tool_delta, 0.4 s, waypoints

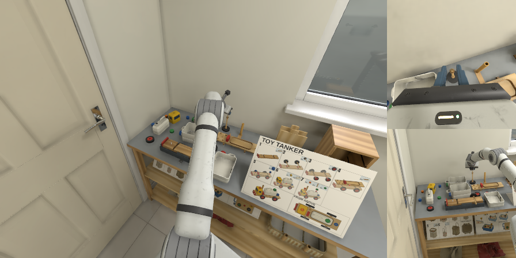R 227 616 940, 49 70 52, 73 0 -69, 24. Base. Head -51 39. Camera 1534, 0 63 78, 100 0 0

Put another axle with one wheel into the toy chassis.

R488499529500500500497 B500500500
